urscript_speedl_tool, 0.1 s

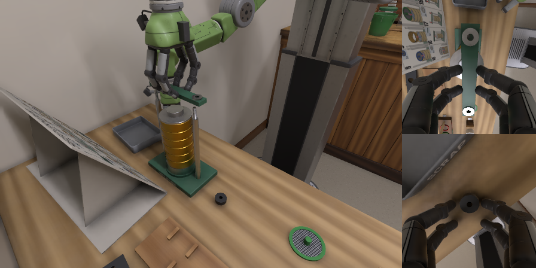R -116 448 677, 0 100 0, -6 0 100, 38, tips 18 -27 147, 18 27 147, -18 27 146, -18 -27 146. L -63 203 440, 0 100 -1, 68 0 73, 19, tips 19 18 146, 18 -18 146, -18 -17 146, -18 18 146. Camera 464, -2 60 80, 100 3 0

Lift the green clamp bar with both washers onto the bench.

speedl(in_tool([0.002, 0.000, -0.069, 0.00, 0.00, 0.00]), a=5) # right
rq_move(178) # right
set_thumb([0.000, 0.000, 0.000]) # right
set_index([0.000, 0.000, 0.000]) # right
set_middle([0.000, 0.000, 0.000]) # right
set_ring([0.000, 0.000, 0.000]) # right
speedl(in_tool([-0.059, 0.099, 0.050, 0.00, 0.00, 0.00]), a=5) # left
rq_move(245) # left
set_thumb([0.000, 0.000, 0.000]) # left
set_index([0.000, 0.000, 0.000]) # left
set_middle([0.000, 0.000, 0.000]) # left
set_ring([0.000, 0.000, 0.000]) # left
